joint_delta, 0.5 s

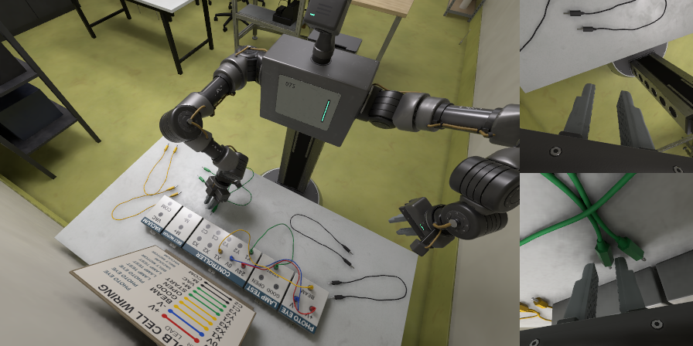R joints 95 6 -140 116 -70 -40 53, 499 -228 22, 51 -27 -82, 47 88 0, 20. L joints 146 53 -136 110 -80 45 105, 407 395 335, -19 -20 -96, -50 -82 27, 26. Torso joints 740. Base. Camera 787 137 946, -49 -22 -84, -45 89 3

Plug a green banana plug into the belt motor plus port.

R476492513506464487535500 L499501500501501499502500 B500500500
